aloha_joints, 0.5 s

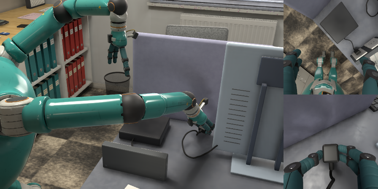R joints 117 54 -101 56 104 -34 100, 803 -221 46, 59 20 -79, 32 -95 -1, 29, tips 0 -23 145, 12 23 146, -12 23 146. L joints 152 36 -88 70 -57 98 -23, 499 -36 312, 0 0 -100, 0 -100 0, 126, tips 0 75 145, 12 -74 147, -12 -74 147. Torso joints 346. Camera 58 -1089 768, 41 79 -45, 89 -45 1
[2.660, 0.633, -1.535, 1.220, -0.989, 1.719, -0.401, 1.00, 0.000, 0.075, 0.145, 0.012, -0.074, 0.147, -0.012, -0.074, 0.147, 2.036, 0.940, -1.770, 0.986, 1.808, -0.592, 1.742, 0.23, 0.000, -0.023, 0.145, 0.012, 0.023, 0.146, -0.012, 0.023, 0.146, 0.346]

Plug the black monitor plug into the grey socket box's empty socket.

[2.660, 0.633, -1.535, 1.220, -0.989, 1.719, -0.401, 1.00, 0.000, 0.075, 0.145, 0.012, -0.074, 0.147, -0.012, -0.074, 0.147, 2.115, 1.274, -1.778, 1.445, 1.734, -0.583, 1.734, 0.12, 0.000, 0.008, 0.129, 0.012, -0.003, 0.135, -0.012, -0.004, 0.135, 0.346]
